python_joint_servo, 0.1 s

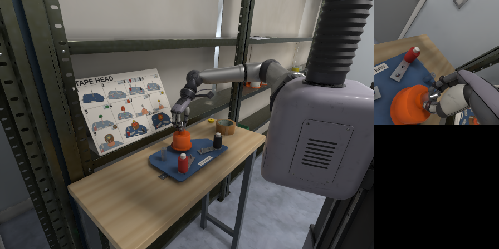R joints 117 80 57 104 -55 -61 -58, 436 -246 1025, -3 2 -100, 33 94 1, 17, tips 13 21 105, 20 50 106, 5 51 106, -8 36 47. Torso joints 846. Base. Camera 148 439 1370, 33 -85 -41, -93 -37 2
arm.servo_j([2.042, 1.389, 0.987, 1.816, -0.952, -1.056, -1.007])
arm.gripper.move(0.017)
arm.move_thumb(0.013, 0.021, 0.105)
arm.move_index(0.020, 0.050, 0.106)
arm.move_middle(0.005, 0.051, 0.106)
arm.move_ring(-0.008, 0.036, 0.047)
torso.move(0.846)
base.move(0.000, 0.000, 0.000)

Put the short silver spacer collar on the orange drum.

arm.servo_j([2.101, 1.411, 1.012, 1.821, -0.958, -1.122, -0.952])
arm.gripper.move(0.021)
arm.move_thumb(0.013, 0.019, 0.105)
arm.move_index(0.020, 0.054, 0.106)
arm.move_middle(0.005, 0.055, 0.106)
